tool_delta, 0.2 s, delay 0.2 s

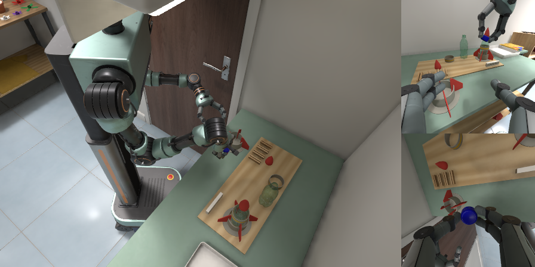R 136 850 588, 27 91 32, -63 42 -65, 23, tips 0 -20 145, 12 20 146, -12 19 146. L 99 903 793, 44 29 -85, -89 0 -46, 83, tips 0 51 146, 12 -50 146, -12 -50 147. Base. Camera 1060, 3 79 62, 100 -3 0

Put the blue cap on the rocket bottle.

R500500500500500500485t500514495i500489497m500489496 L500500500500500500501t500500500i500500500m500500500 B532528369
